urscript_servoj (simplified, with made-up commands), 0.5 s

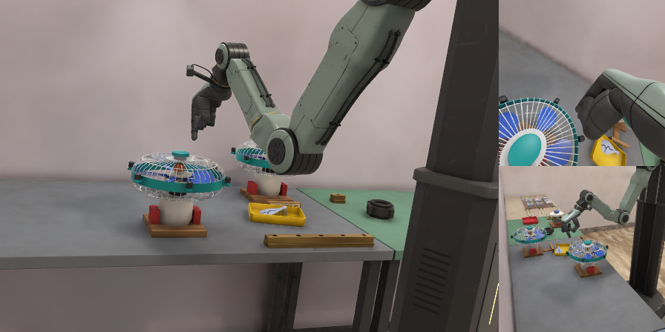R joints 15 25 104 -5 -91 17, 687 -158 241, 6 9 -99, 85 -53 1, 0, tips 27 53 96, 23 58 149, 7 52 90, -14 48 80. Torso joints 721. Base. Camera -369 885 466, 62 -76 -20, -75 -65 12
servoj([0.2650, 0.4307, 1.8165, -0.0915, -1.5911, 0.2914])
rq_move(255)
set_thumb([0.027, 0.053, 0.096])
set_index([0.023, 0.058, 0.149])
set_middle([0.007, 0.052, 0.090])
set_ring([-0.014, 0.048, 0.080])
set_torso([0.721])
set_base([0.000, 0.000, 0.0000])

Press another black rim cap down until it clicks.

servoj([0.2639, 0.3023, 1.9208, -0.3007, -1.6298, 0.5637])
set_base([0.000, 0.000, -0.0001])
